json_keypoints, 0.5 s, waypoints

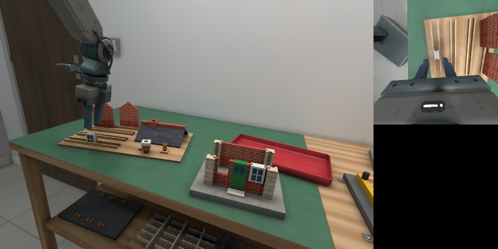R 430 376 86, -13 11 -98, 68 74 0, 37. Camera 361 -291 305, 50 80 -33, 85 -52 5
{"arm": {"points": [446.3, 362.2, 204.1, 411.1, 354.9, 86.1, 449.9, 397.1, 85.8]}}

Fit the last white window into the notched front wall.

{"arm": {"points": [439.9, 372.8, 190.7, 404.5, 366.0, 72.7, 443.3, 408.3, 72.6]}}
